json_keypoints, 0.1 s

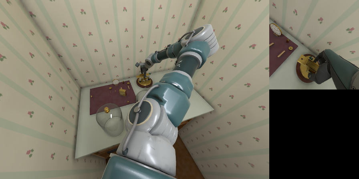R 192 -727 157, -6 5 -100, 59 -80 -8, 24, tips 15 19 124, 14 73 125, 6 45 62, -10 42 56, -22 41 51. Base. Head -73 49. Camera 73 -82 698, 20 -63 -75, -95 -30 0
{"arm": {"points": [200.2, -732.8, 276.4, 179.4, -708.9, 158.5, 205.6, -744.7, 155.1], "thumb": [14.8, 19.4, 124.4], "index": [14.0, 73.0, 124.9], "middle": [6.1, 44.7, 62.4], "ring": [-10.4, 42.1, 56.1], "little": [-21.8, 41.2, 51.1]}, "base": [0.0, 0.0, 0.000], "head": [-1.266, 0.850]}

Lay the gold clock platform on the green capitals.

{"arm": {"points": [186.5, -771.6, 285.7, 174.5, -756.2, 166.4, 192.1, -779.4, 165.2], "thumb": [17.0, 47.3, 116.4], "index": [18.8, 44.9, 116.1], "middle": [6.1, 44.0, 63.0], "ring": [-10.5, 42.0, 55.8], "little": [-21.2, 40.7, 51.3]}}
